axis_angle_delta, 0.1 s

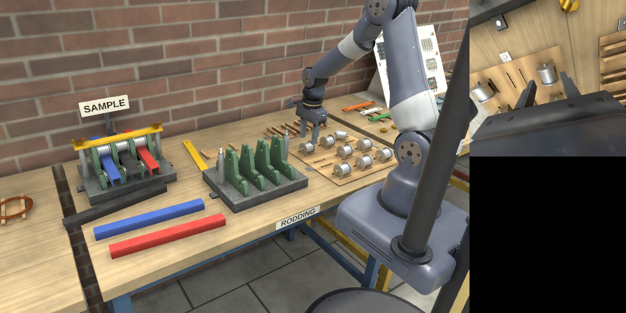R 475 2 63, 0 0 -100, 100 -1 0, 50. Base. Camera -373 806 633, 75 -44 -50, -51 -86 0

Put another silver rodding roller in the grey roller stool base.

position: 0.1 0.0 -2.2
base: 0.0 0.0 0.0
